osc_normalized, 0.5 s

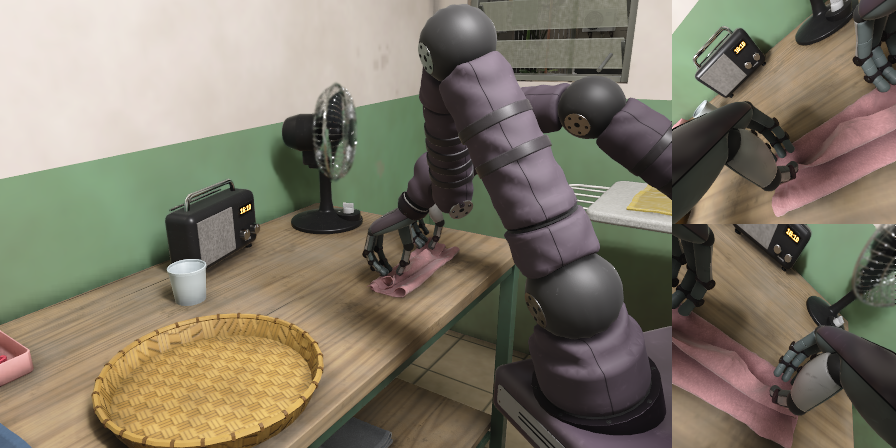R 666 100 856, -3 -2 -100, 76 64 -4, 13, tips 15 28 139, 21 56 140, 4 57 140, -12 56 136, -27 58 121. L 555 232 857, -2 -2 -100, -76 -64 3, 13, tips 15 -28 139, 21 -56 140, 4 -56 140, -13 -54 136, -28 -57 121. Camera -461 670 1339, 90 -28 -32, -30 -95 -3

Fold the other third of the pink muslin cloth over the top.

[-0.009, -0.008, -0.127, 0.007, -0.008, 0.000, 0.82, 0.001, -0.013, 0.000, 0.000, 0.008, 0.000, 0.000, -0.006, 0.001, 0.000, -0.012, 0.000, 0.000, -0.012, 0.000, 0.002, -0.006, -0.127, 0.009, -0.007, 0.001, 0.77, -0.004, 0.022, 0.005, 0.000, -0.013, 0.003, 0.000, -0.004, 0.005, 0.000, -0.019, 0.000, 0.000, -0.030, 0.000]
